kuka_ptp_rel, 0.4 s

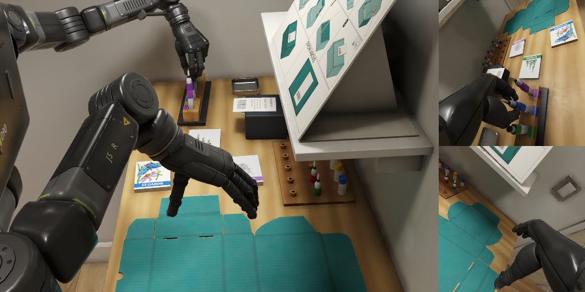R joints 89 60 -78 133 61 -87 72, 408 -199 261, 0 0 -100, 100 0 0, 96, tips 15 -12 123, 21 106 124, 4 106 125, -13 107 122, -28 104 102. L joints 29 65 -7 59 96 -92 -82, 405 570 127, 0 1 -100, -52 86 1, 14, tips 16 -32 123, 24 -61 126, 6 -62 125, -10 -42 56, -22 -42 51. Torso joints 314. Base. Camera 384 -882 807, 5 84 -54, 99 -9 -5

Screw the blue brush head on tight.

R: PTP_REL {A1 0.07, A2 0.07, A3 0.07, A4 -0.01, A5 0.12, A6 -0.01, A7 -0.08}
L: PTP_REL {A1 -29.71, A2 0.79, A3 23.26, A4 21.82, A5 -10.70, A6 21.44, A7 42.64}
L: GRIP(24.8)
L: SET_thumb({thumb_x -0.3, thumb_y 3.8, thumb_z 0.4})
L: SET_index({index_x -0.1, index_y -5.5, index_z -0.2})
L: SET_middle({middle_x 0.0, middle_y -3.6, middle_z 1.0})
L: SET_ring({ring_x 0.1, ring_y 2.0, ring_z 6.2})
L: SET_little({little_x -0.4, little_y 2.0, little_z 4.1})
